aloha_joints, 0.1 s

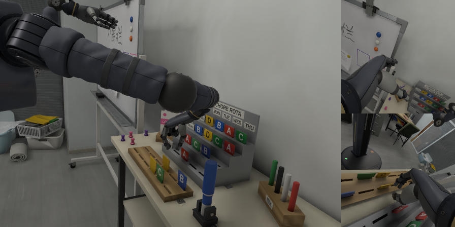R joints 60 59 -70 75 115 -84 -99, 486 -341 106, -1 2 -100, -31 95 2, 18, tips 15 30 124, 24 63 125, 7 64 125, -10 40 66, -21 39 59. L joints 61 23 -12 111 52 -87 72, 580 111 539, 25 -83 -49, -97 -20 -15, 96, tips 15 12 123, 21 -106 124, 4 -106 125, -13 -107 122, -28 -104 102. Torso joints 749. Base. Camera -267 -816 468, 81 53 -26, 56 -82 7
[1.073, 0.409, -0.204, 1.944, 0.914, -1.513, 1.264, 1.00, 0.015, 0.012, 0.123, 0.021, -0.106, 0.124, 0.004, -0.106, 0.125, -0.013, -0.107, 0.122, -0.028, -0.104, 0.102, 1.040, 1.023, -1.226, 1.307, 2.006, -1.467, -1.731, 0.19, 0.015, 0.030, 0.124, 0.024, 0.063, 0.125, 0.007, 0.064, 0.125, -0.010, 0.040, 0.066, -0.021, 0.039, 0.059, 0.749, 0.000, 0.000, 0.000]

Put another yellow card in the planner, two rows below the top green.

[1.073, 0.409, -0.204, 1.944, 0.915, -1.514, 1.264, 1.00, 0.015, 0.012, 0.123, 0.021, -0.106, 0.124, 0.004, -0.106, 0.125, -0.013, -0.107, 0.122, -0.028, -0.104, 0.102, 1.076, 0.953, -1.272, 1.275, 1.939, -1.625, -1.963, 0.19, 0.015, 0.030, 0.124, 0.024, 0.064, 0.125, 0.007, 0.064, 0.125, -0.010, 0.040, 0.066, -0.021, 0.039, 0.059, 0.749, 0.000, 0.000, 0.000]
